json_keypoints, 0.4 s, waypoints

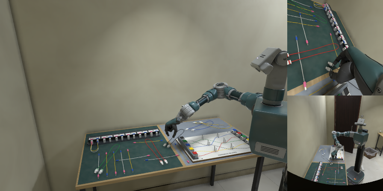R 571 -71 118, -1 0 -100, 100 1 -1, 12, tips 15 27 124, 15 66 125, 6 43 74, -10 40 66, -21 39 60. Base. Camera 89 929 745, 55 -78 -29, -82 -57 -2
{"arm": {"points": [572.1, -71.5, 238.1, 555.3, -71.4, 118.2, 587.6, -71.1, 118.0], "thumb": [14.9, 27.4, 124.1], "index": [15.1, 65.9, 125.0], "middle": [6.2, 43.4, 74.2], "ring": [-9.7, 40.5, 66.2], "little": [-21.2, 39.4, 59.9]}, "base": [0.0, 0.0, 0.000]}

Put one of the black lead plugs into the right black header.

{"arm": {"points": [600.0, -114.8, 185.9, 583.7, -114.5, 66.0, 616.0, -114.2, 65.9], "thumb": [15.2, 27.7, 124.2], "index": [14.9, 66.5, 125.1], "middle": [6.1, 43.3, 74.2], "ring": [-9.7, 40.5, 66.3], "little": [-21.0, 39.4, 60.0]}, "base": [-0.1, 0.0, 0.000]}
